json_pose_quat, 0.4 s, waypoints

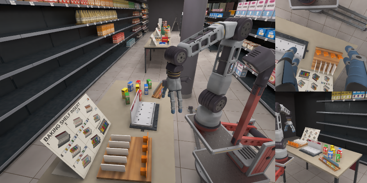R 617 91 320, 0 0 -100, 0 100 0, 126, tips 18 -74 147, 18 74 147, -18 74 147, -18 -74 147. Base. Camera 881 683 747, -13 -86 -49, -99 17 -4
{"arm": {"position": [0.617, 0.091, 0.320], "rotation": [0.000, 0.000, 1.000, -0.001], "gripper": 0.126, "thumb": [0.018, -0.074, 0.147], "index": [0.018, 0.074, 0.147], "middle": [-0.018, 0.074, 0.147], "ring": [-0.018, -0.074, 0.147]}, "base": [0.000, 0.000, 0.000]}

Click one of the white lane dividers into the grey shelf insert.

{"arm": {"position": [0.623, 0.089, 0.320], "rotation": [0.000, 0.000, 1.000, 0.000], "gripper": 0.123, "thumb": [0.018, -0.068, 0.147], "index": [0.018, 0.068, 0.147], "middle": [-0.018, 0.068, 0.147], "ring": [-0.018, -0.068, 0.147]}, "base": [0.000, 0.000, -0.001]}
